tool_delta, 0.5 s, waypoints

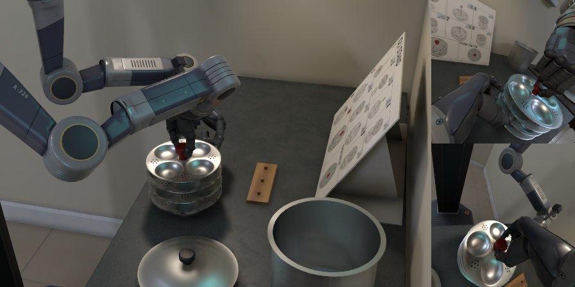R -91 734 1092, 0 100 0, -59 0 81, 15, tips 16 25 124, 16 66 125, 7 45 63, -10 43 56, -22 41 51. L -59 791 1172, -30 50 -81, -94 0 35, 37, tips 15 -11 125, 15 -82 125, 6 -44 74, -10 -40 66, -21 -39 60. Base. Camera 884, -1 55 83, 100 3 0

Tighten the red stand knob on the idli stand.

R499500501500500500485t498517495i502484495m500500500r500500500l500500500 L501495501493500504499t500500500i500500500m500500500r500500499l500500500 B500500500
